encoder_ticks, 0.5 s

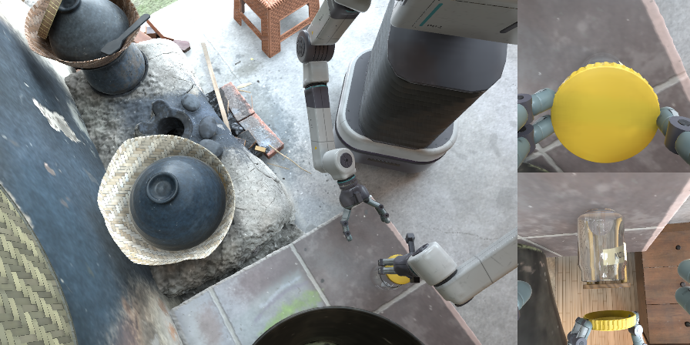R joints 16 21 -22 88 -103 20 21, 619 -85 427, 67 57 -47, -65 76 0, 114, tips 0 -66 145, 12 65 147, -12 65 146. L joints 103 5 -109 44 -84 67 140, 729 13 487, -1 0 -100, -19 98 0, 76, tips 0 49 145, 12 -44 147, -12 -45 147. Torso joints 41. Camera 883 -289 1557, -30 -15 -94, -25 97 -7
2234,2284,1800,3047,872,2275,2289,114,0,-66,145,12,65,147,-12,65,146,3221,2106,810,2544,1087,2810,3646,76,0,49,145,12,-44,147,-12,-45,147,41

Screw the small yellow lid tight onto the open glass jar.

2356,2173,1764,2846,947,2253,2151,115,0,-66,145,12,65,147,-12,65,146,3205,2061,824,2416,1104,2820,3641,61,0,20,141,12,-21,144,-12,-21,143,41
